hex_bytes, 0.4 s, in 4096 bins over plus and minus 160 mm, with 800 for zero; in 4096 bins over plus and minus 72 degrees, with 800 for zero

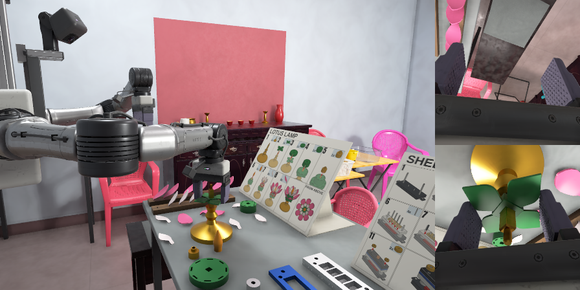R -19 281 754, 0 100 0, -93 0 37, 71. L -295 101 1093, 0 100 0, -57 0 82, 94. Base. Camera 1178, 0 17 98, 100 0 0

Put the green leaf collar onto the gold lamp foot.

8038028A58008008001B7800800800800800800000800800800
